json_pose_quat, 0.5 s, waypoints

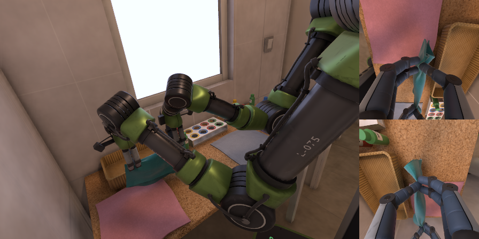R 506 96 150, 4 -2 -100, -89 44 -5, 0, tips 0 -4 141, 12 6 144, -12 6 144. L 580 245 149, 4 -2 -100, 90 -44 5, 0, tips 0 9 141, 12 -6 144, -12 -7 144. Base. Camera 171 510 517, 52 -72 -45, -84 -52 -13
{"right": {"position": [0.506, 0.096, 0.150], "rotation": [0.015, -0.527, 0.850, -0.019], "gripper": 0.000, "thumb": [0.000, -0.004, 0.141], "index": [0.012, 0.006, 0.144], "middle": [-0.012, 0.006, 0.144]}, "left": {"position": [0.580, 0.245, 0.149], "rotation": [0.020, 0.849, 0.528, 0.014], "gripper": 0.000, "thumb": [0.000, 0.009, 0.141], "index": [0.012, -0.006, 0.144], "middle": [-0.012, -0.007, 0.144]}, "base": [0.000, 0.000, 0.000]}

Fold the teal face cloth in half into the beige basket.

{"right": {"position": [0.550, 0.102, 0.147], "rotation": [0.004, -0.527, 0.850, -0.002], "thumb": [0.000, 0.012, 0.132], "index": [0.012, -0.008, 0.137], "middle": [-0.012, -0.009, 0.136]}, "left": {"position": [0.624, 0.251, 0.146], "rotation": [0.002, 0.849, 0.528, 0.001], "thumb": [0.000, -0.008, 0.132], "index": [0.012, 0.008, 0.137], "middle": [-0.012, 0.007, 0.137]}}
